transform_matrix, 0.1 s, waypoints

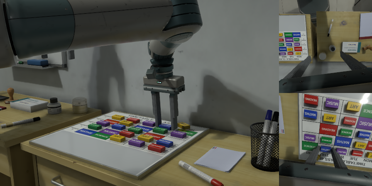R 718 -355 776, 10 -1 -99, 14 99 0, 50. L 724 106 993, 0 0 -100, 0 100 0, 128. Base. Camera -201 -762 1107, 86 47 -22, 48 -88 -3
right matrix: -0.986 0.138 0.099 0.718 0.137 0.990 -0.014 -0.355 -0.100 -0.001 -0.995 0.776; gripper: 0.050
left matrix: -1.000 -0.001 -0.003 0.724 -0.001 1.000 0.002 0.106 0.003 0.002 -1.000 0.993; gripper: 0.128
base: 0.000 0.000 0.000

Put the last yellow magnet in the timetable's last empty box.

right matrix: -0.985 0.138 0.101 0.717 0.137 0.990 -0.015 -0.356 -0.102 -0.001 -0.995 0.796
left matrix: -1.000 -0.001 -0.002 0.723 -0.001 1.000 0.001 0.106 0.002 0.001 -1.000 0.993
